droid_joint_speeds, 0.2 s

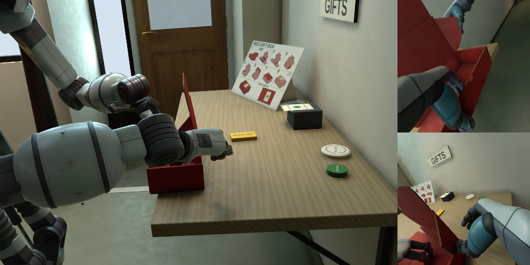R joints 32 42 -29 93 89 -48 10, 661 -166 129, -18 74 -65, 97 25 2, 41, tips 21 31 152, 30 91 154, 6 93 154. L joints 23 28 -40 114 23 -68 12, 527 27 23, 0 0 -100, -81 58 0, 79, tips 22 -8 154, 29 -106 155, 6 -109 154. Torso joints 552. Base. Camera 699 -1012 517, -4 93 -36, 100 2 -7

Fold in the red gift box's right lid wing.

[-0.03, 0.02, 0.00, 0.02, 0.02, 0.05, -0.01, 0.57, -0.003, -0.022, 0.002, 0.000, 0.000, 0.000, 0.000, 0.000, 0.000, 0.00, 0.00, 0.00, 0.00, 0.00, 0.00, 0.00, 0.37, 0.000, 0.000, 0.000, 0.000, -0.006, -0.005, 0.000, 0.000, 0.000, 0.000, 0.000, 0.000, 0.00]
